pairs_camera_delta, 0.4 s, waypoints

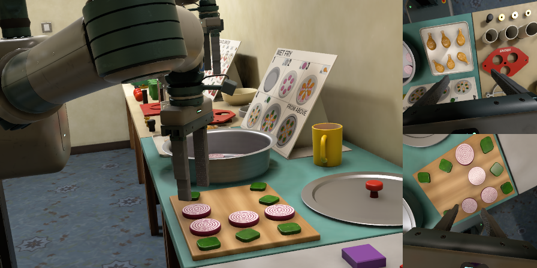R -14 103 935, 8 97 24, -43 25 -87, 69. L 36 -218 1598, 7 97 24, -20 -22 96, 128. Base. Camera 391, -7 -97 -24

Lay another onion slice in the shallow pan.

R: position x=+4 y=+41 z=+12 | L: position x=+0 y=+0 z=+0 rotation rx=-0.1 ry=+0.0 rz=+0.0 | base forward=+0 left=+0 turn_left=+0.0
